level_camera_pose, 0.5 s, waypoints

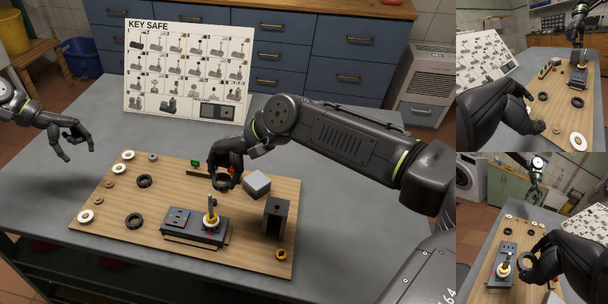R -15 473 422, -18 96 -24, -80 0 60, 21, tips 13 16 105, 12 62 105, 6 38 53, -8 34 48, -18 34 44. L -352 497 527, 33 85 -42, -79 0 -61, 28, tips 12 -12 104, 13 -67 106, 5 -37 62, -8 -34 55, -18 -33 50. Base. Camera 638, 0 69 73, 100 1 0
R496618356482596476420500560021t500500500i500500500m500500500r500500500l500500500 L412624382533585458421500439028t500500500i500500500m500500500r500500500l500500500 B500500500

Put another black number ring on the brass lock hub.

R491615348472595488460500592006t501514497i502485497m500501500r500501500l501499501 Lm500500499r500499499
